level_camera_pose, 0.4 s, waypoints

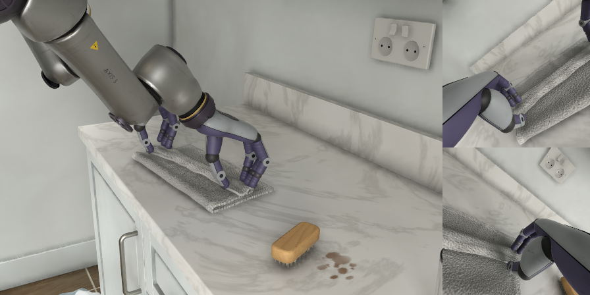R 29 355 787, 8 100 4, 92 -9 37, 25, tips 16 31 137, 24 72 138, 5 72 138, -14 73 134. L -136 355 967, 6 100 4, -80 7 -60, 25, tips 16 -30 136, 24 -72 138, 5 -72 138, -14 -73 134. Camera 391, 0 35 94, 100 -1 0
R507589447508600504592491537025t500500500i500500500m500500500r500500500 L466589492506600504420507440025t500500500i500500500m500500500r500500500

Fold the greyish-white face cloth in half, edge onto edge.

R507591446508600504592491537003t502520494i499488496m500493498r501494500 L466591491506600504420507440004t502480494i499511497m500506498r501506500
